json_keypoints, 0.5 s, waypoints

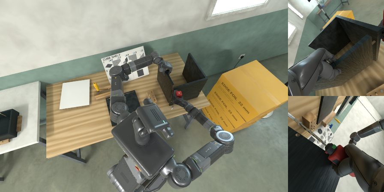R 493 156 1006, 64 77 0, -77 64 0, 0, tips 18 38 119, 21 50 121, 5 43 119, -12 47 120, -28 63 109. L 566 327 1026, -1 1 -100, -85 52 1, 8, tips 15 -31 124, 21 -55 125, 4 -54 125, -12 -52 121, -27 -50 109. Base. Camera -120 -148 2033, 34 38 -86, 73 -68 -2
{"right": {"points": [416.5, 63.8, 1005.9, 501.1, 149.6, 1006.2, 485.7, 162.4, 1006.2], "thumb": [17.7, 38.0, 119.4], "index": [20.7, 49.6, 120.6], "middle": [5.0, 43.4, 119.3], "ring": [-12.0, 46.7, 119.5], "little": [-27.6, 63.3, 109.4]}, "left": {"points": [567.1, 326.1, 1146.0, 553.9, 334.9, 1026.2, 578.2, 320.1, 1025.8], "thumb": [15.2, -30.7, 124.4], "index": [21.3, -54.6, 125.3], "middle": [4.4, -53.6, 125.0], "ring": [-12.0, -51.8, 121.4], "little": [-27.1, -49.7, 108.7]}, "base": [0.0, 0.0, 0.000]}

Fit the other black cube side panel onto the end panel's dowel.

{"right": {"points": [417.2, 66.8, 1007.0, 501.7, 152.6, 1006.8, 486.3, 165.4, 1006.7], "thumb": [19.5, 64.1, 108.3], "index": [18.8, 27.4, 108.4], "middle": [5.0, 43.1, 118.6], "ring": [-11.8, 45.2, 118.2], "little": [-27.3, 62.1, 109.2]}, "left": {"points": [562.9, 318.8, 1148.5, 553.4, 325.6, 1028.7, 570.5, 315.2, 1028.4], "thumb": [16.2, -75.0, 101.2], "index": [18.4, -24.9, 108.2], "middle": [5.1, -42.7, 119.1], "ring": [-11.7, -46.6, 118.6], "little": [-26.4, -48.3, 108.1]}, "base": [0.0, -0.1, 0.000]}
